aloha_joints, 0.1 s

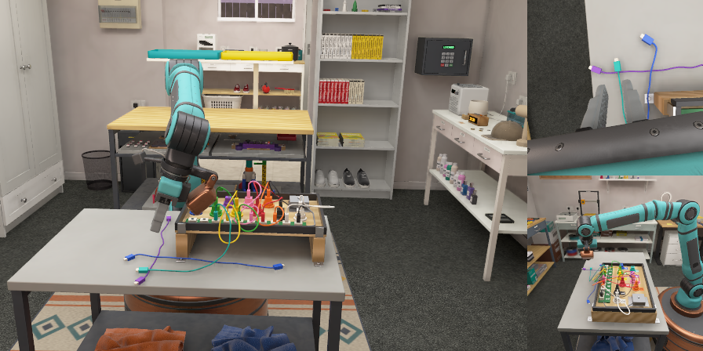R joints -34 17 84 -20 80 -84, 735 361 123, 18 -29 -94, -85 -53 0, 22. Camera 1609 1023 568, -87 -40 -29, -42 91 2
[-0.591, 0.288, 1.474, -0.352, 1.397, -1.475, 0.20]

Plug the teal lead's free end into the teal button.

[-0.599, 0.294, 1.497, -0.392, 1.376, -1.459, 0.20]
